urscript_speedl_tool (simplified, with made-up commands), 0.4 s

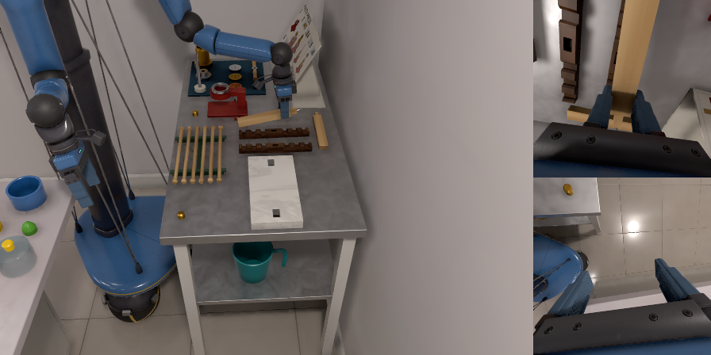R -432 780 814, 25 95 -17, 16 -21 -96, 94. L 70 896 1350, 8 100 2, -13 0 99, 31. Base. Camera 989, 1 67 74, 100 -1 0

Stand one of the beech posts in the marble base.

right: speedl(in_tool([0.000, 0.000, 0.000, 0.00, 0.00, 0.00]), a=5)
right: rq_move(0)
left: speedl(in_tool([0.017, -0.117, -0.143, 0.01, -0.70, 0.03]), a=5)
left: rq_move(254)
set_base([0.000, 0.000, 0.000])
